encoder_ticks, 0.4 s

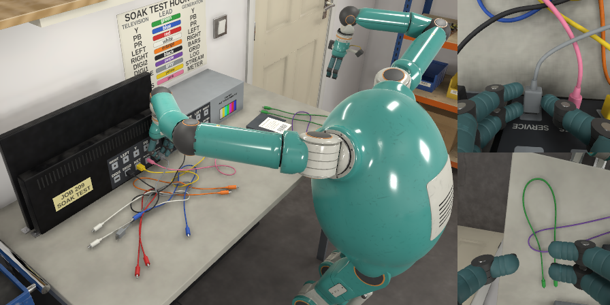R joints 109 119 -76 126 111 -88 -72, 342 -405 1051, 10 2 -99, -25 97 -1, 26, tips 0 -22 130, 12 21 131, -12 21 130. L joints 99 55 -79 68 91 -77 -54, 642 243 896, 14 -1 -99, -2 100 -1, 17, tips 0 16 144, 12 -19 147, -12 -18 147. Torso joints 442. Base. Camera -333 1072 1785, 51 -64 -57, -78 -63 1
3286,3405,1181,3480,3310,1042,1224,26,0,-22,130,12,21,131,-12,21,130,3173,2669,1146,2818,3084,1177,1433,17,0,16,144,12,-19,147,-12,-18,147,442,0,0,2048

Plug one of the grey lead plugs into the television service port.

3286,3405,1181,3480,3310,1042,1224,26,0,-22,130,12,21,130,-12,21,130,3169,2676,1148,2834,3078,1186,1430,19,0,16,143,12,-20,147,-12,-21,147,442,0,0,2048
